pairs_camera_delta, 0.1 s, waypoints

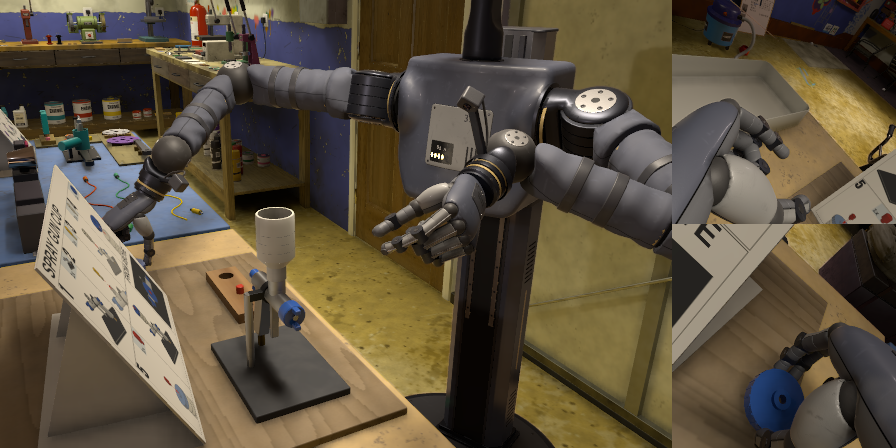R -395 74 1152, -1 94 35, -86 17 -48, 52, tips 15 13 124, 24 79 125, 6 80 125, -10 41 57, -21 41 52. L 62 16 724, -90 43 6, -11 -35 93, 23, tips 16 -20 125, 15 -74 126, 6 -43 74, -10 -40 66, -22 -39 59. Base. Camera 1311, 1 -94 -35

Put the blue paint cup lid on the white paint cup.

R: position x=+81 y=-99 z=-48 rotation rx=+0.2 ry=-32.6 rz=-12.6 grip=-14 thumb thumb_x=+1 thumb_y=+19 thumb_z=-3 index index_x=-2 index_y=-9 index_z=-1 middle middle_x=+0 middle_y=-10 middle_z=-2 ring ring_x=-1 ring_y=+1 ring_z=-1 little little_x=+0 little_y=+1 little_z=-1 | L: position x=+0 y=-1 z=+0 grip=+1 index index_x=+0 index_y=+0 index_z=+0 middle middle_x=+0 middle_y=+0 middle_z=-1 ring ring_x=+0 ring_y=+0 ring_z=-1 little little_x=+0 little_y=+0 little_z=+0 | base forward=+0 left=+0 turn_left=+0.1
